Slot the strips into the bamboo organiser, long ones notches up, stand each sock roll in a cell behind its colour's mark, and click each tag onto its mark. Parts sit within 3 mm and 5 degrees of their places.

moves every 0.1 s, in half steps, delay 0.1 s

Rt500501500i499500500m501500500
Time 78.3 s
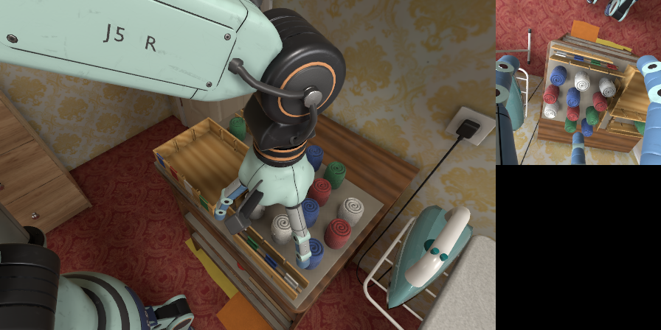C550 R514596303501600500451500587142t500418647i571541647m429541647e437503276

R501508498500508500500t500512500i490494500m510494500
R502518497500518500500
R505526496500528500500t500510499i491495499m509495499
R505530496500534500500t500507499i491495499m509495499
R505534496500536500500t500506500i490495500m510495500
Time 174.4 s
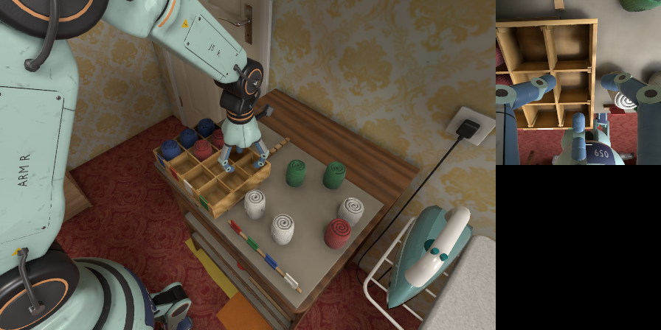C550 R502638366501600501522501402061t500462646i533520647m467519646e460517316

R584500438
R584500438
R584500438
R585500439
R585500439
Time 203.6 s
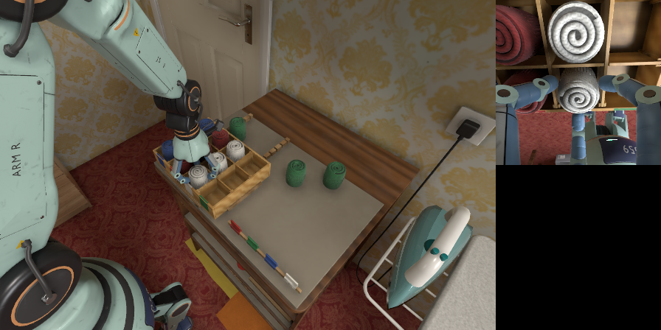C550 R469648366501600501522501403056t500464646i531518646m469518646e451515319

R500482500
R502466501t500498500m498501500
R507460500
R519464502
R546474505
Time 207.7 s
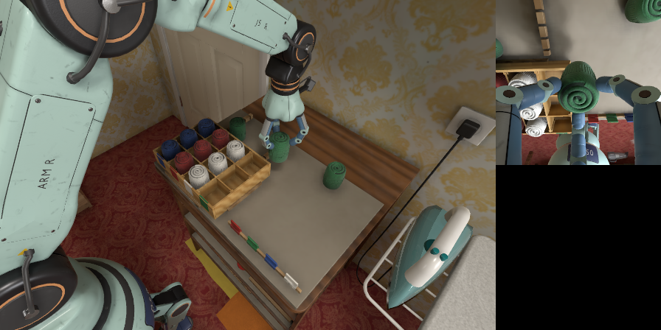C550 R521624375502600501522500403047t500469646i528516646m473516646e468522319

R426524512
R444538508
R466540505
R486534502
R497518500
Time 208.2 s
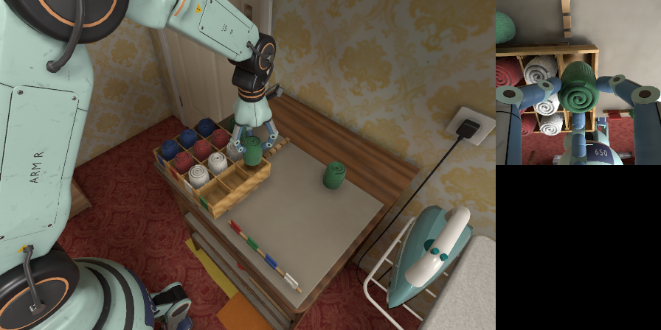C550 R506632378501600500522500403047t500469646i528516646m473516646e462520320

R500506500
hold
hold
R502518501t500509498i489492496m510494497
R502538501
R502550501t500509497
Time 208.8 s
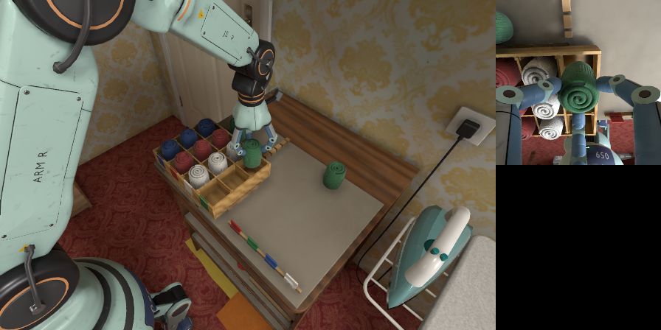C550 R506635378501600501522500403047t500469646i528516646m473516646e463521322

R500552500m509494497
R500542500t500508497i490494496m508495497
R498532499t500506498i493495498m506496498
R500516500t500502499i498498499m502499499
Rt500499500i501500500m499501500
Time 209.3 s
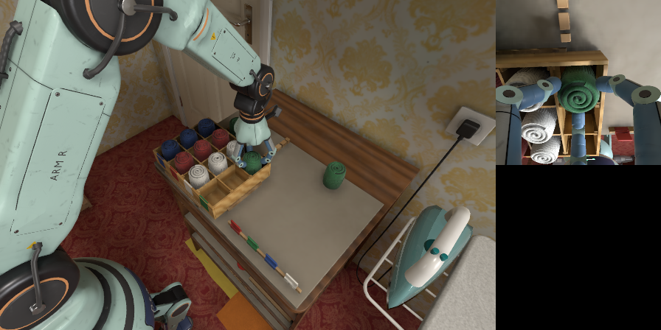C550 R506647378501600500522500402048t500468646i528516646m473516646e467526326

Rt500497500i503501500m498502500
Rt500496500i503502500m497502500
hold
Rm498501500
hold
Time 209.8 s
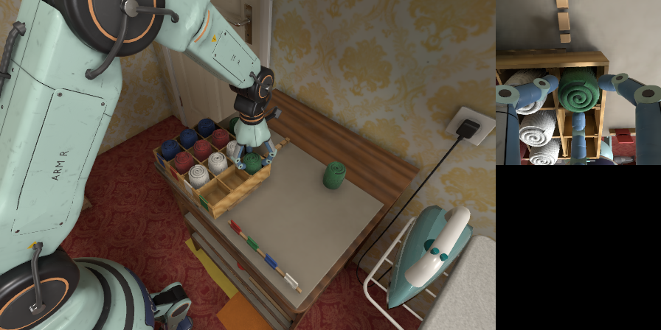C550 R506648378501600501522500403056t500464646i532518647m469518646e467526327

hold
Rm499500500
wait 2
R500482500t500498500i502501500m498501500
R500464500
R506460499t500498500
R520466497
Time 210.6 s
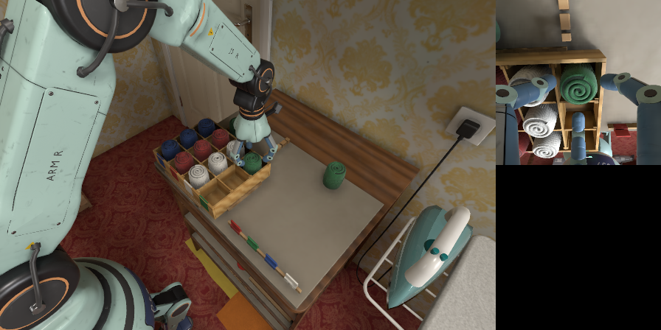C550 R506643378501600501522501403061t500462646i533519647m467519646e466524325

R549476494
R577484490
R597492487
R605496486
R605500486
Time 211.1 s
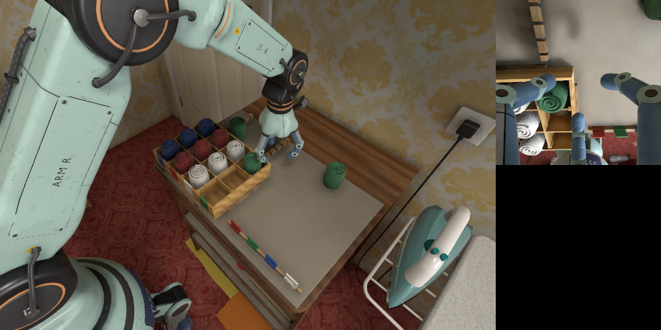C550 R525638376500600500522500402062t500461646i534519647m467519646e471527323

R605502486
R605502486
R602504486
R597508487
R586514489
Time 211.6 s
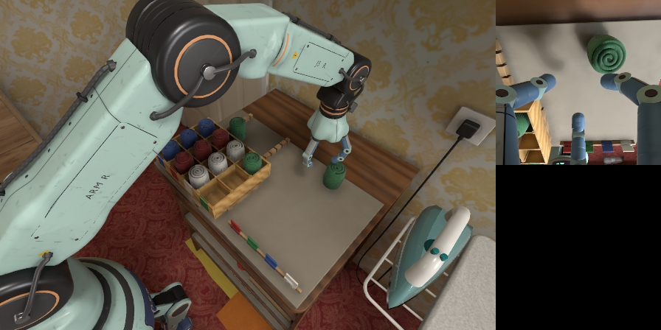C550 R553638372500600500522500402062t500461646i534519647m467519646e486541324

R560522493
R531526495
R511516498
hold
hold
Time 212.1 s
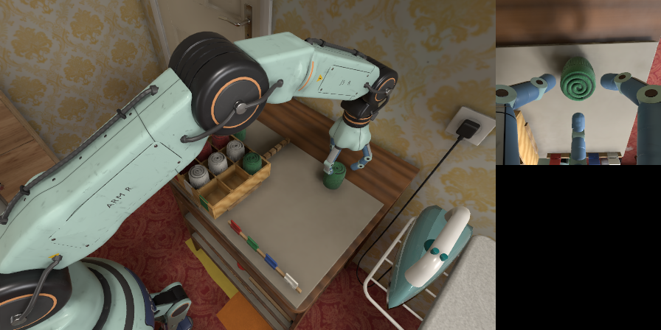C550 R565643370501600500522500402062t500461646i534519647m467519646e495552325

hold
R500514500
R500528500t500505500i496498500m504498500
R500532500
R499526502t500505500i496498500m504498500
